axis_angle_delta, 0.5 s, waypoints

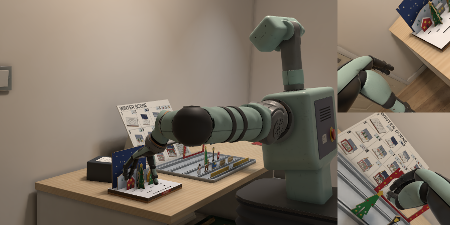R 523 -426 106, 46 -1 -89, 89 -2 46, 7, tips 17 45 99, 17 65 105, 4 65 106. L 403 310 125, -1 0 -100, -100 0 1, 81, tips 13 10 103, 18 -89 104, 3 -90 105. Base. Camera -370 1470 508, 51 -85 -13, -86 -51 4

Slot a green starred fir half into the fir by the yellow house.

right position: 0.9 0.8 -0.4; rotation: 0.01 0.99 0.15 2.7; thumb: 0.0 0.0 0.0; index: 0.0 0.0 0.0; middle: 0.0 -0.1 -0.1
left rotation: -0.99 0.12 -0.02 0.1
base: 0.0 0.0 0.0
